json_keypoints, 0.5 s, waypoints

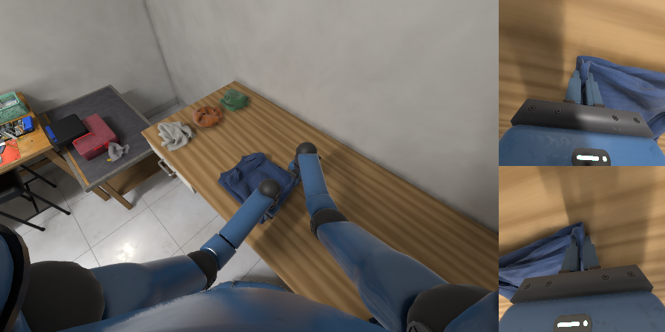R 613 -192 825, 0 0 -100, -73 -69 0, 11. L 437 -48 825, 0 0 -100, 67 74 0, 11. Base. Head 3 54. Camera 103 4 1651, 58 3 -81, 5 -100 0
{"right": {"points": [613.0, -192.0, 944.9, 624.5, -181.6, 824.9, 601.6, -203.2, 824.9]}, "left": {"points": [437.4, -48.0, 944.9, 447.4, -36.3, 824.9, 426.6, -59.3, 824.9]}, "base": [0.0, 0.0, 0.000], "head": [0.051, 0.950]}

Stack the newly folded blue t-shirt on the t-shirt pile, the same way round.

{"right": {"points": [609.1, -196.4, 944.5, 617.6, -188.8, 824.5, 600.5, -204.9, 824.6]}, "left": {"points": [433.0, -53.1, 944.3, 441.0, -43.5, 824.3, 424.3, -62.1, 824.3]}, "base": [0.0, 0.2, 0.000], "head": [0.050, 0.950]}
